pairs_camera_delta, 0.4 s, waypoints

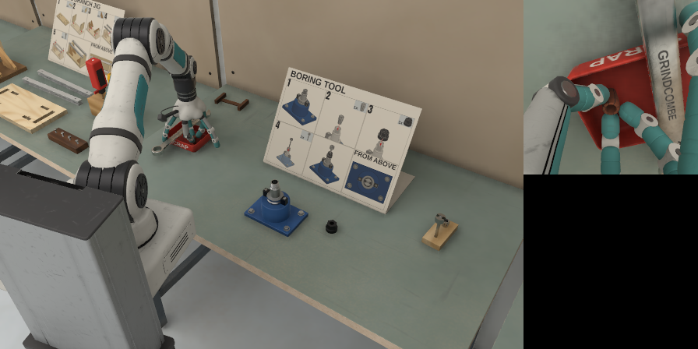R -222 -125 1732, 5 76 65, 24 -64 73, 16, tips 0 -16 146, 90 -30 145, 10 13 146, -10 13 146, -89 -29 145. Base. Camera 1864, -5 -76 -64

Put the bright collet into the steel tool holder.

position x=-1 y=-29 z=-24 grip=+6 thumb thumb_x=+0 thumb_y=-4 thumb_z=+0 index index_x=+15 index_y=-4 index_z=-9 middle middle_x=+2 middle_y=+3 middle_z=+0 ring ring_x=-2 ring_y=+4 ring_z=+0 little little_x=-15 little_y=-5 little_z=-9 | base forward=+0 left=+0 turn_left=+0.0
